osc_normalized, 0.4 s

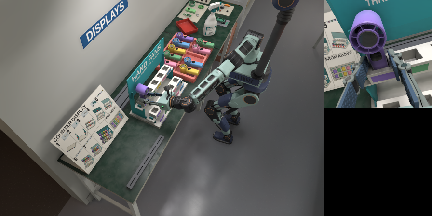R 457 659 173, 94 -3 -35, -4 -100 0, 45. Base. Camera -24 1387 1266, 27 -52 -81, -89 -45 0

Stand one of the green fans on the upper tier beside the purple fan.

[-0.132, 0.004, 0.050, 0.000, 0.000, 0.000, 0.35, 0.000, 0.000, 0.000]
